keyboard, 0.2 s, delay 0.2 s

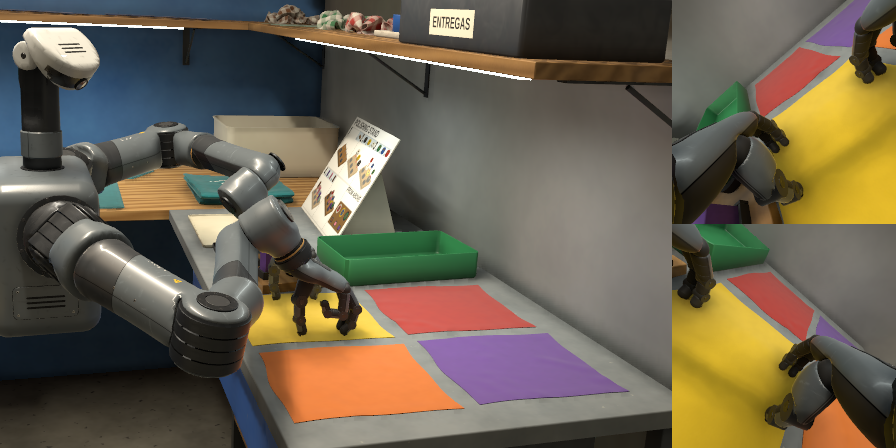R 2 533 1404, 0 100 0, 96 0 29, 56, tips 17 11 124, 27 83 125, 6 83 124, -13 40 67. L -55 533 1583, 1 100 -1, -96 1 -29, 55, tips 17 -11 124, 27 -83 124, 6 -83 124, -13 -40 67. Base. Camera 549, 1 24 97, 100 -5 0

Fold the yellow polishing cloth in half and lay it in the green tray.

R> x3 thumb 0 4 0 index 0 -3 0 middle 0 -2 0 L> x2 thumb 1 -4 0 index 0 3 0 middle 0 3 0
